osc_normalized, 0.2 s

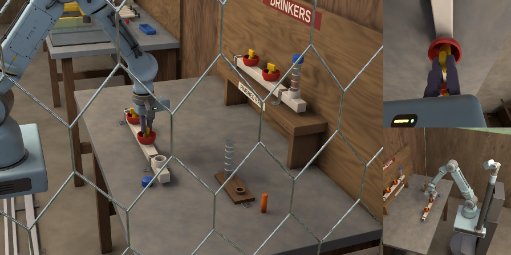R 490 -53 92, 1 -1 -100, -99 -17 -1, 9. Base. Camera 151 -1421 787, 30 84 -44, 94 -33 1

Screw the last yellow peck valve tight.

[-0.003, 0.014, -0.001, 0.008, -0.004, -0.621, 0.83, 0.000, 0.000, 0.000]
